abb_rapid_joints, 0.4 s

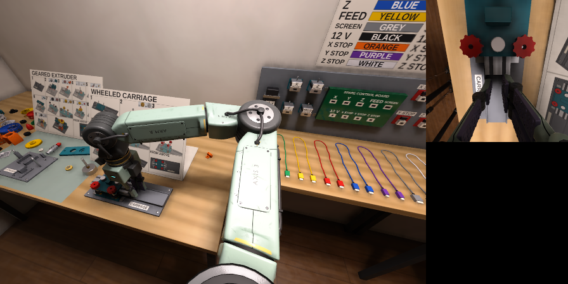R joints 6 104 -86 116 -75 88 21, 483 347 40, 0 -1 -100, 100 -1 0, 18. Torso joints 605. Base. Camera 238 20 523, 73 18 -65, 24 -97 0
MoveAbsJ [5.8,104.1,-85.9,116.0,-75.4,87.8,20.8], vmax, fine, tool0;
g_MoveTo 17.8;
Set_torso [604.6];
Set_base [0.0,0.0,0.0];

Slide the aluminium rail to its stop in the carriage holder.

MoveAbsJ [6.8,104.2,-85.3,116.8,-75.1,87.6,20.8], vmax, fine, tool0;
g_MoveTo 18.0;
Set_base [0.1,0.1,0.0];
